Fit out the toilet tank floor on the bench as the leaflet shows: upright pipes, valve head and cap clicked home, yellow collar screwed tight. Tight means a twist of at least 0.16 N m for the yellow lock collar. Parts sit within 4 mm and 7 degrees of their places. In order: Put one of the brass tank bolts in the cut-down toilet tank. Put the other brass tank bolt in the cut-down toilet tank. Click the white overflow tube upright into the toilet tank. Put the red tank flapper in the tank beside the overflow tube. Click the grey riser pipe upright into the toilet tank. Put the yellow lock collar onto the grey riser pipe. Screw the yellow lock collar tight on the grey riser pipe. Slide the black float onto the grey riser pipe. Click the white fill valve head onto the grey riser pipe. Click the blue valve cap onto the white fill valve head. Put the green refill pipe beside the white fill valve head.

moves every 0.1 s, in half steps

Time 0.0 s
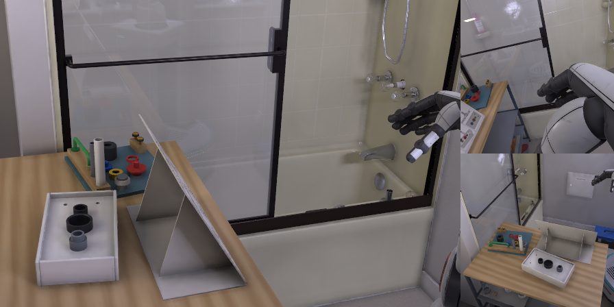C526 R599652593424565506499489599136t521485675i530648677m506649678r482650673l460647646e602583473

hold
B501497502
B504489506
B508478511
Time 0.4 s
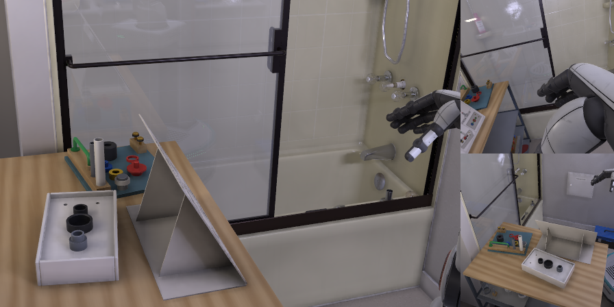C526 R598652594424565506498489599136t521484675i530648677m506649678r482650673l460647646e602583474

B512466516
R500502506 B516457520
B519449525
B521445527
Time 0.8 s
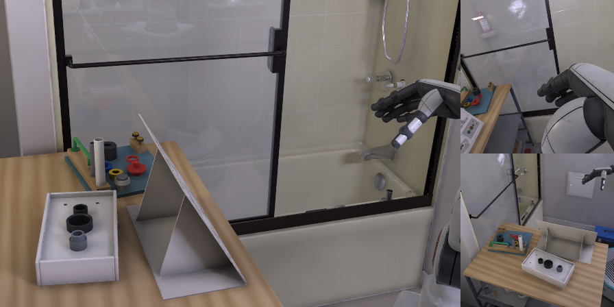C526 R594652612424565501493489599136t521484675i530648677m506649678r482650673l460647646e605583492

B523441530
B523441530
B524440531
B522442529
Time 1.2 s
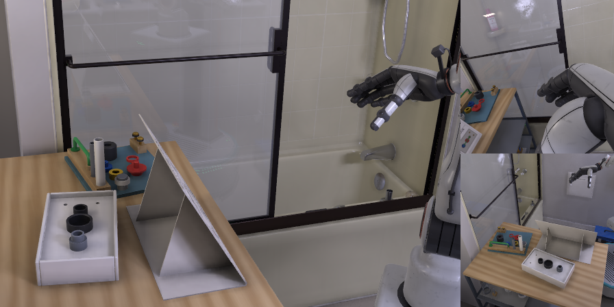C526 R585652637424565494483489598136t521484675i530648677m506649678r482650673l460647646e607583518

B520446527
B517454523
B514462519
B511471515
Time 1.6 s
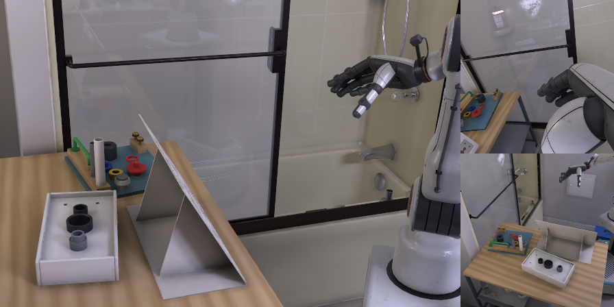C526 R576652656425565488476489597136t521484675i530648677m506649678r482650673l460647646e606583539

B507482510
B503492504
B504493504
B509485509
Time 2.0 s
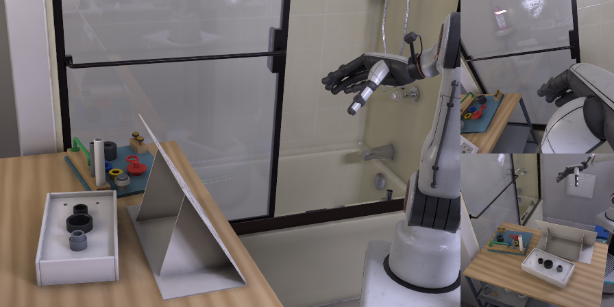C526 R573652661425565487474489596136t521484675i530648677m506649678r482650673l460647646e606583545

B516474517
B523463523
B528456528
B532450532
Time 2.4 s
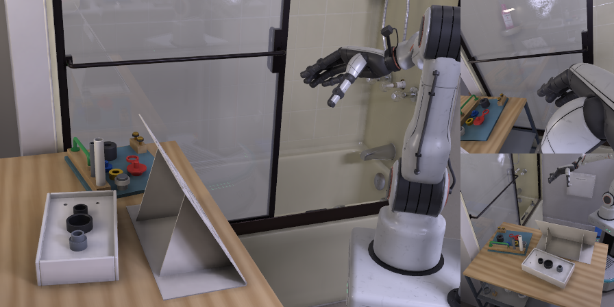C526 R558652676426565482467489594136t521484675i530648677m506649678r482650673l460647646e601583560

B534447534
B534447534
B533449533
B530454530
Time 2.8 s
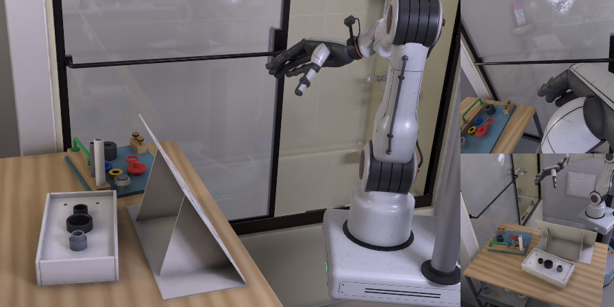C526 R539652692428565475459489590136t521484675i530648677m506649678r482650673l460647646e591583583

B526460527
B520468521
B513477514
B507488508
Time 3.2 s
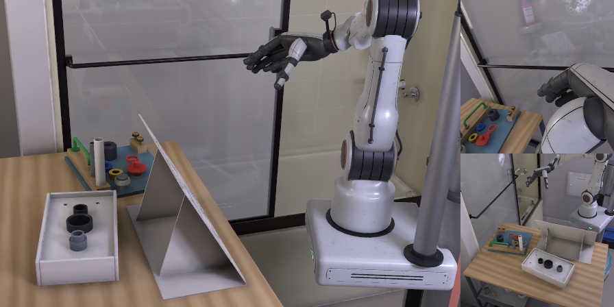C526 R524652703431565470452490587136t521484675i530648677m506649678r482650673l460647646e584583597

hold
hold
hold
hold
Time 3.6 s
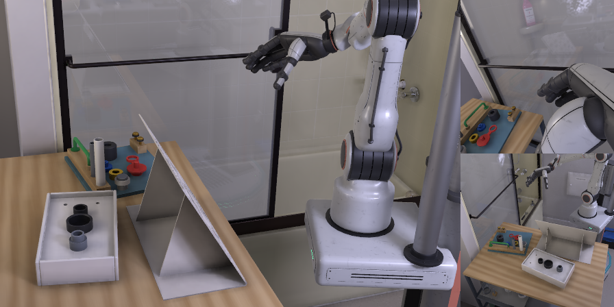C526 R524652703430565470452489587136t521484675i530648677m506649678r482650673l460647646e583583598

hold
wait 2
Ri499500500m500497500
Ri497500500m500473498r500485502l500497502
Ri494500500m501438479r501441491l502469509
